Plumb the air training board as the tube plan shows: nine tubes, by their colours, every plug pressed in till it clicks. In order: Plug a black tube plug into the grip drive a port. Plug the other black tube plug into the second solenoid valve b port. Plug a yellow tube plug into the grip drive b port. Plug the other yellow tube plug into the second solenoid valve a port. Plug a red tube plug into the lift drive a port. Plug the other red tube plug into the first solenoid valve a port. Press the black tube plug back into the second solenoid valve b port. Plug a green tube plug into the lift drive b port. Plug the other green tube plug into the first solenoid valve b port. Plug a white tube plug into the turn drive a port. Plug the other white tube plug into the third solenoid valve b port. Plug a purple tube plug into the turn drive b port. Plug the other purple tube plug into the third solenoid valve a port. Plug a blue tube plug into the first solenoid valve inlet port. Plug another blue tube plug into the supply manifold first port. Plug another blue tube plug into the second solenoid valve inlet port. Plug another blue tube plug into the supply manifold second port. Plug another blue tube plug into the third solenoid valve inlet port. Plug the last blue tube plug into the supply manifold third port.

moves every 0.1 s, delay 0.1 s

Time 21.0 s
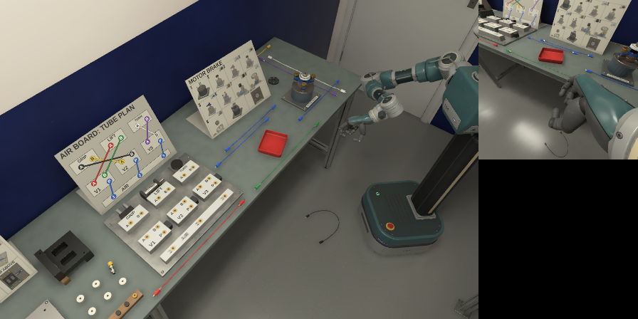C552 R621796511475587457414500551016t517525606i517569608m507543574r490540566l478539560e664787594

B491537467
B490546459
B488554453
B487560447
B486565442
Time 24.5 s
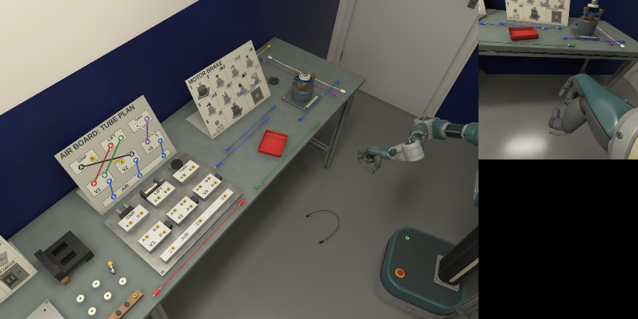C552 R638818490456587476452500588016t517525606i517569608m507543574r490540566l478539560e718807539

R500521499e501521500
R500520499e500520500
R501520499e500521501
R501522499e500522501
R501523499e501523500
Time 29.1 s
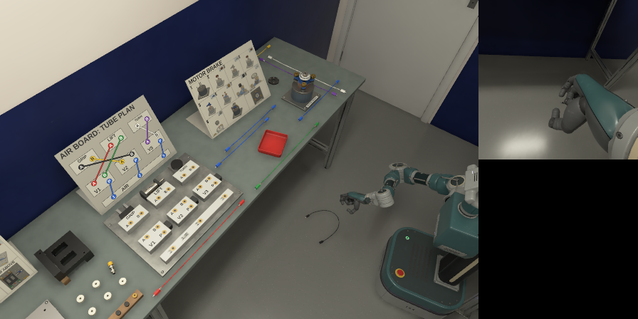C552 R638907489456587476452500588016t517525606i517569608m507543574r490540566l478539560e718896539

R501523500e502523500
R500521499e500521500
R500521499e500521500
R500521499e500521500
R500521500e500521500
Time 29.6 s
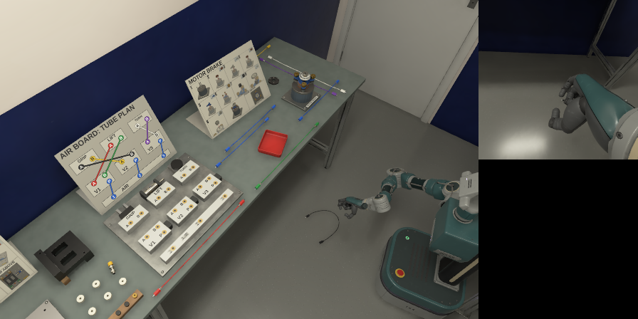C552 R638919489456587476452500588016t517525606i517569608m507543574r490540566l478539560e718908539

R500521500e500521500
R501521499e500522500
R501521499e500522500
R500521499e500522500
R500521500e500522500
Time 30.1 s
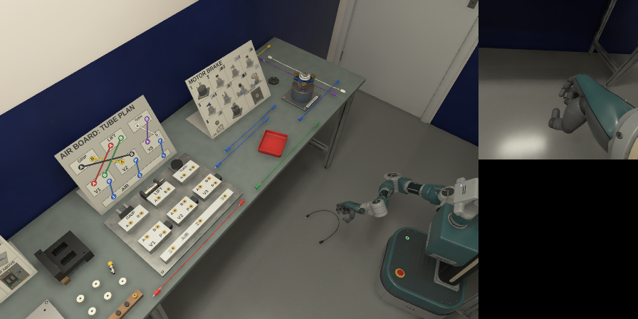C552 R638930489456587476452500588016t517525606i517569608m507543574r490540566l478539560e718919540

R500522500e501523500
R500521499e500522500
R500521499e500521500
R500519499e499520500
R500516500e498519501
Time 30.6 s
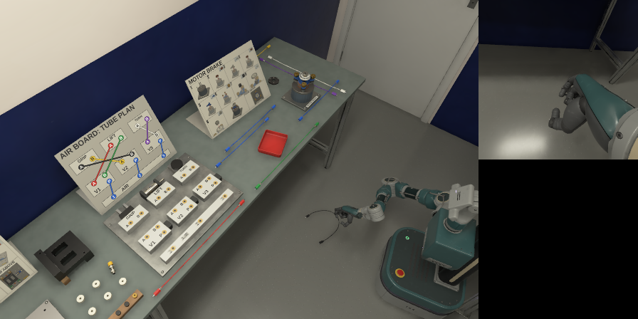C552 R638941489456587476452500588016t517525606i517569608m507543574r490540566l478539560e718930539

R500510500e498514501
hold
R500501499
hold
hold
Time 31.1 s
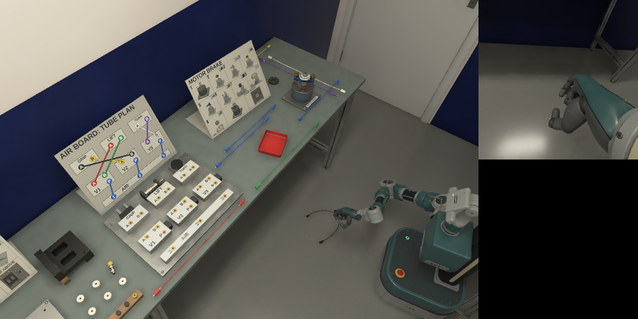C552 R638945489456587476452500588016t517525606i517569608m507543574r490540566l478539560e717936540

hold
R500513500
R500528499
R500543499
R500549499e519516498
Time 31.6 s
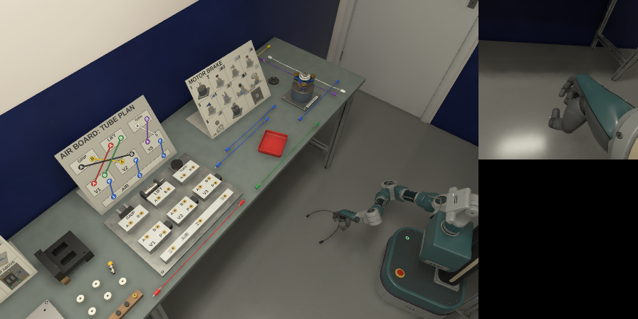C552 R638952489456587476452500587016t517525606i517569608m507543574r490540566l478539560e720938539

R500554499e518515497
R500554498e517515495
R500555498e516515492
R500554498e514514491
R500553498e511514490
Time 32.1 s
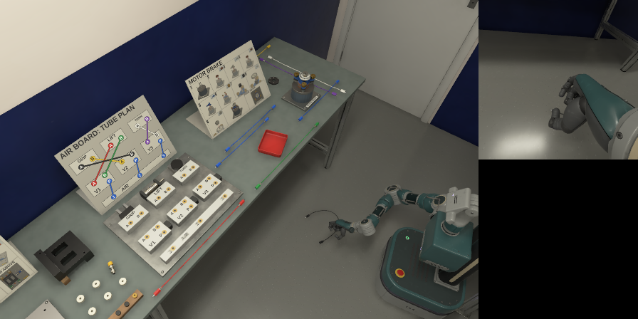C552 R637980489457587476452500588016t517525606i517569608m507543574r490540566l478539560e729946537

R500550498e508513490
R500542499e506511491
R500531500e504508492
R500517500e502504495
R500506500
